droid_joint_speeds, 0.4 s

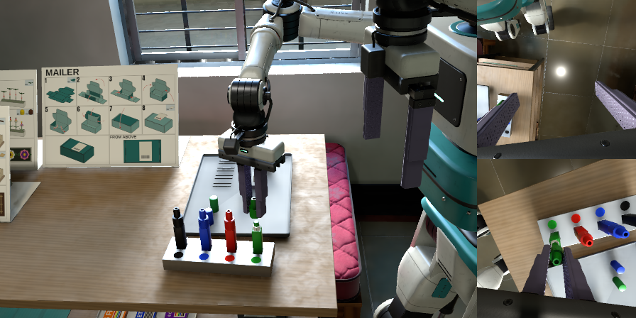R joints 98 25 -104 95 -83 79 20, 465 -86 925, 0 0 -100, 75 -66 0, 21. L joints 153 48 -113 114 -43 99 -119, 310 208 1200, 0 0 -100, 0 100 0, 128. Torso joints 380. Base. Camera 599 831 1591, -10 -86 -51, -99 16 -7

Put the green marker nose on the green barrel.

[-0.01, -0.01, 0.00, 0.00, 0.00, -0.01, -0.01, 1.00, 0.00, 0.00, 0.00, 0.00, 0.00, 0.00, 0.00, 0.00, 0.000, 0.000, 0.000, 0.000]
